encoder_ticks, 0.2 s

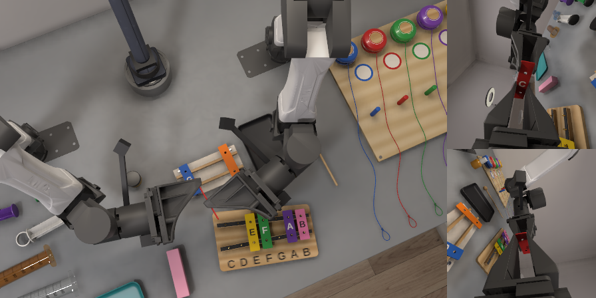R joints 27 8 153 -67 39 94, 289 -2 146, 20 98 -5, 14 2 99, 19. L joints 24 15 150 -74 42 97, 331 11 140, 31 -95 -1, -13 -3 -99, 19. Camera 424 -3 938, -21 9 -97, 40 92 0
2359,2142,3789,1284,2494,3122,19,2317,2221,3756,1205,2523,3146,19

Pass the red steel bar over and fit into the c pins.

2359,2142,3789,1284,2493,3122,50,2317,2221,3756,1207,2523,3146,9
